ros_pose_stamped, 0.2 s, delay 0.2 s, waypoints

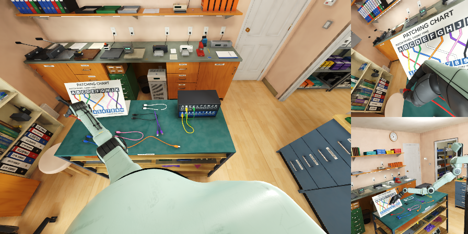R 899 325 1058, 27 83 -49, 79 -48 -38, 0, tips 20 43 148, 22 69 150, 8 54 76, -13 51 68. Base. Head -31 52. Camera 94 -38 1676, 53 -32 -79, -51 -86 0
pose: {position: {x: 0.8993, y: 0.3253, z: 1.0582}, orientation: {x: -0.794, y: -0.342, z: -0.330, w: 0.379}}
gripper: {position: 0.0000}
thumb: {thumb_x: 0.0202, thumb_y: 0.0435, thumb_z: 0.1485}
index: {index_x: 0.0217, index_y: 0.0693, index_z: 0.1499}
middle: {middle_x: 0.0081, middle_y: 0.0538, middle_z: 0.0762}
ring: {ring_x: -0.0134, ring_y: 0.0515, ring_z: 0.0676}
base: {forward: 0.0000, left: 0.0000, turn_left: 0.000}
head: {pan: -0.539, tilt: 0.907}

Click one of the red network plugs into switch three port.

pose: {position: {x: 0.8963, y: 0.3609, z: 1.1971}, orientation: {x: -0.735, y: -0.267, z: -0.306, w: 0.543}}
thumb: {thumb_x: 0.0222, thumb_y: 0.0555, thumb_z: 0.1445}
index: {index_x: 0.0235, index_y: 0.0578, index_z: 0.1461}
middle: {middle_x: 0.0081, middle_y: 0.0537, middle_z: 0.0759}
ring: {ring_x: -0.0134, ring_y: 0.0516, ring_z: 0.0681}
base: {forward: -0.0001, left: 0.0000, turn_left: 0.000}
head: {pan: -0.527, tilt: 0.907}
